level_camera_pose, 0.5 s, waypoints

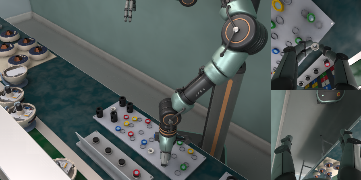R -19 626 1512, 0 100 0, -23 0 -97, 126, tips 0 -75 146, 12 74 147, -12 74 147. L 112 841 679, 0 100 0, -20 0 -98, 16, tips 0 17 145, 12 -17 147, -12 -16 147. Base. Camera 893, 0 61 79, 100 -1 0
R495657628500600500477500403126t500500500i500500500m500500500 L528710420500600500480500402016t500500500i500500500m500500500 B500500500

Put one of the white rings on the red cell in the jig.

L503711411500600500500500400001t500498500i500501499m500501499
